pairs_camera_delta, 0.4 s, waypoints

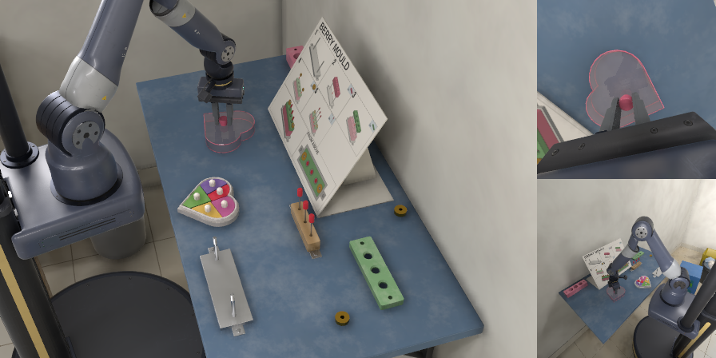R -117 -155 1904, 2 72 69, -99 -7 10, 22. Base. Camera 2063, -3 -71 -70

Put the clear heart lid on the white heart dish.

position x=-4 y=-4 z=-50 rotation rx=-0.3 ry=-5.4 rz=-5.3 grip=-22 | base forward=+0 left=+0 turn_left=+0.0
